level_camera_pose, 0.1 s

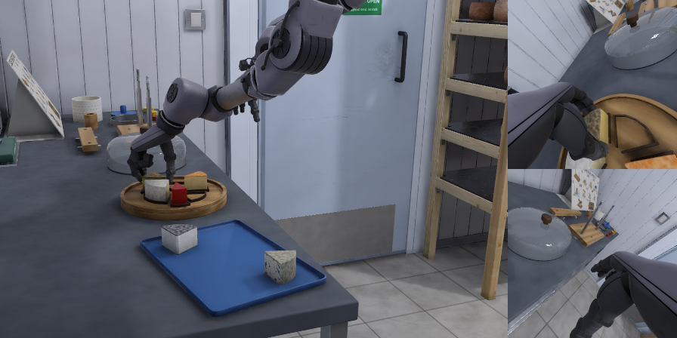R -25 317 1584, 0 100 0, -56 0 83, 96, tips 15 -12 123, 26 105 124, 5 106 125, -16 106 122, -40 102 103. L -230 410 1305, 3 100 2, 92 -2 -40, 58, tips 15 -10 125, 24 -83 126, 5 -83 125, -11 -40 64, -27 -39 56. Base. Camera 466, 0 29 96, 100 0 0
R494579646500600500444500583096t500500500i500500500m500500500r500500500l500500500 L442602576503600502592498460058t500500500i500500500m500500500r500500500l500500500 B500500500

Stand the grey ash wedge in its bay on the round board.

L443596574503600502590498457064t500502500i500496500m500497500r500500502l500501502
